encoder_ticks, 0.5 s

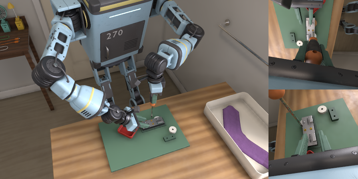R joints 103 36 -132 91 3 15 -110, 488 -103 78, 16 75 -65, 98 -21 0, 30. L joints 92 2 -79 79 -105 98 -39, 468 -48 212, -1 1 -100, -91 40 1, 32. Torso joints 481. Base. Camera 993 -451 942, -61 35 -72, 51 86 -1
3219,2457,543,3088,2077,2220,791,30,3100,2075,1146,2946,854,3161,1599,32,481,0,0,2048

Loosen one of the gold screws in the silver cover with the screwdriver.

3199,2446,554,3072,2075,2216,787,24,3105,2079,1131,2945,862,3145,1443,0,481,0,0,2048
